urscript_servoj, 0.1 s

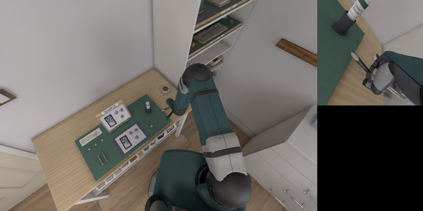R joints -26 70 106 -39 -19, 532 230 50, 20 -13 -97, 76 65 7, 0, tips 20 35 106, 19 53 106, 7 45 62. Torso joints 836. Base. Camera 5 190 971, 49 13 -86, 25 -97 0
servoj([-0.4465, 1.2269, 1.8459, -0.6749, -0.3346])
rq_move(255)
set_thumb([0.020, 0.035, 0.106])
set_index([0.019, 0.053, 0.106])
set_middle([0.007, 0.045, 0.062])
set_torso([0.836])
set_base([0.000, 0.000, 0.0000])

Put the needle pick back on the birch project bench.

servoj([-0.3723, 1.2646, 1.7433, -0.5954, -0.4727])
set_thumb([0.022, 0.051, 0.097])
set_index([0.023, 0.040, 0.097])
set_middle([0.007, 0.045, 0.063])
set_base([0.000, 0.000, -0.0003])
